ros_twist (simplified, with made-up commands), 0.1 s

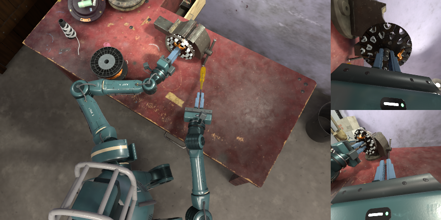R 446 380 149, 34 92 -17, 94 -35 0, 6. L 399 614 150, 75 67 -2, 2 0 100, 16. Camera 320 -15 1256, -3 32 -95, 97 -21 -10

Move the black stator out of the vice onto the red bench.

right_twist: {linear: {x: 0.016, y: -0.001, z: -0.033}, angular: {x: -0.02, y: 0.02, z: 0.01}}
right_gripper: {position: 0.000}
left_twist: {linear: {x: 0.000, y: 0.000, z: 0.000}, angular: {x: 0.00, y: 0.00, z: 0.00}}
left_gripper: {position: 0.000}
